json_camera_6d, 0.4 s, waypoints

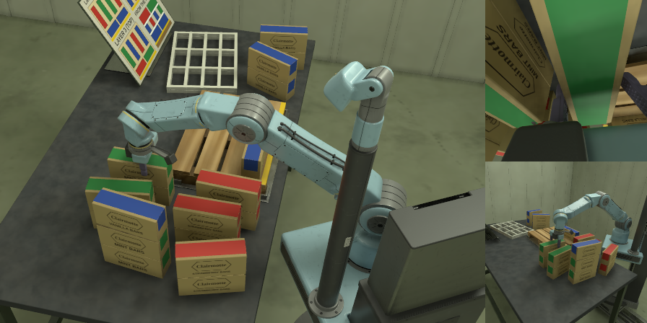R -278 26 1670, -2 70 71, 20 -69 69, 72. Base. Camera 2072, 3 -70 -71
{"arm": {"position": [-0.278, 0.026, 1.670], "rotation": [-0.979, -0.156, 0.128, 0.201, -0.693, 0.692], "gripper": 0.072}, "base": [0.000, 0.000, 0.000]}

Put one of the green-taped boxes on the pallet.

{"arm": {"position": [-0.278, 0.025, 1.671], "rotation": [-0.979, -0.160, 0.127, 0.203, -0.695, 0.690], "gripper": 0.033}, "base": [0.000, 0.000, 0.000]}
